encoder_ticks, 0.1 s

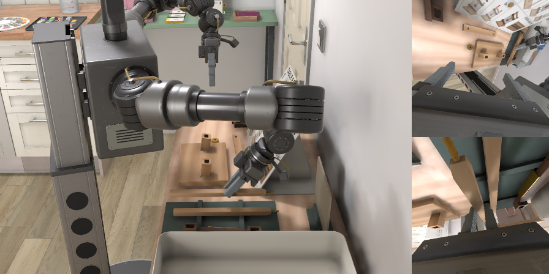R joints 102 42 -122 126 -61 31 7, 290 -247 67, -59 17 -79, -27 -96 0, 18. L joints 109 65 -98 129 -56 35 153, 374 233 207, -17 -62 -77, -20 -74 64, 110. Torso joints 655. Base. Camera -36 -1347 840, 21 86 -47, 97 -25 -3
3210,2526,662,3486,1353,2404,2131,18,3283,2791,928,3520,1411,2442,3791,110,655,0,0,2048

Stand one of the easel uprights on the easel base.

3215,2528,664,3489,1351,2412,2132,0,3282,2790,928,3520,1411,2442,3791,110,655,0,0,2048
